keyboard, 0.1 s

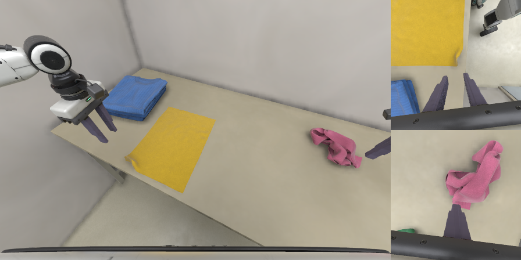R 665 475 275, 11 99 4, 54 -9 83, 0. L -300 385 306, 0 100 0, -25 0 -97, 40. Base. Head 0 50. Camera 1367, 0 77 64, 100 0 0

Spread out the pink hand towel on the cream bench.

R> d5 r1 s10 e1 L> d1 w1 B 0 0 0.7
